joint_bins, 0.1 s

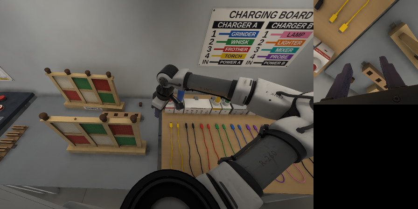R joints 53 105 -90 126 -80 73 1, 636 97 967, 7 13 -99, -95 32 -3, 50. Torso joints 665. Base. Head 14 48. Camera 247 19 1455, 65 16 -74, 24 -97 0

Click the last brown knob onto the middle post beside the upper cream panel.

120 126 121 124 120 123 146 117 128 128 128 128 128 128
